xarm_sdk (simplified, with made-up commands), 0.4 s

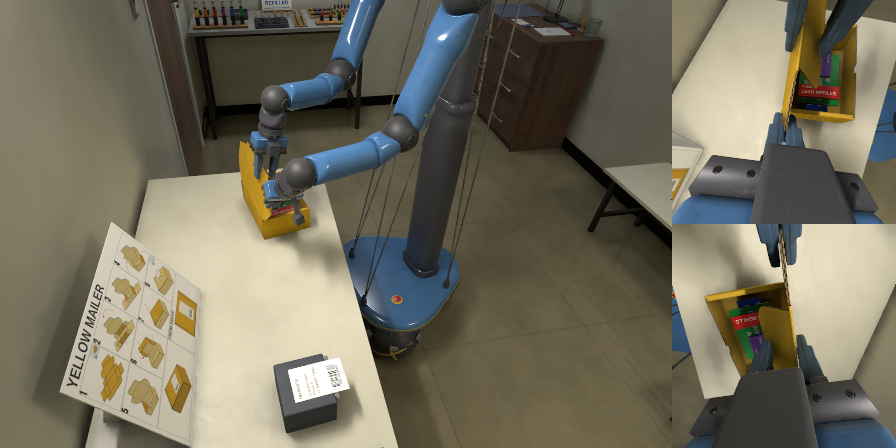R 572 72 190, 22 1 -97, 97 6 22, 36. L 589 186 167, 18 -62 -76, -97 -1 -23, 6. Base. Camera 829 1151 929, -31 -69 -65, -92 40 2
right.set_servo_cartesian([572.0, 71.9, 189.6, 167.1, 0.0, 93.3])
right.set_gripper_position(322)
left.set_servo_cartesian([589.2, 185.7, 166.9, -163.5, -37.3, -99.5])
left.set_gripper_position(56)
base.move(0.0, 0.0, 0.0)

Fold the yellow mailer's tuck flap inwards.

right.set_servo_cartesian([583.7, 72.2, 184.8, 166.9, 0.2, 93.6])
right.set_gripper_position(129)
left.set_servo_cartesian([589.6, 185.9, 166.8, -163.5, -37.3, -99.5])
left.set_gripper_position(2)
base.move(0.0, 0.1, 0.0)
